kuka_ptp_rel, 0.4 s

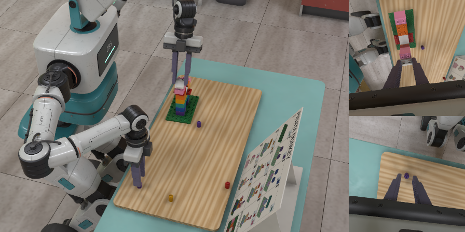R joints 91 79 -88 128 -88 92 -131, 342 -329 55, 0 0 -100, 0 100 0, 33. L joints 144 23 -130 110 -34 54 144, 389 42 181, 0 -28 -96, 100 0 0, 30. Torso joints 197. Base. Camera 733 -1436 1348, -18 73 -66, 97 24 0

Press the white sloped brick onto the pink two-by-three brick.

R: PTP_REL {A1 -0.01, A2 -0.06, A3 -0.01, A4 -0.05, A5 0.00, A6 0.01, A7 0.01}
L: PTP_REL {A1 -0.40, A2 -0.04, A3 -0.38, A4 0.46, A5 -0.44, A6 -0.82, A7 0.08}
L: GRIP(20.5)
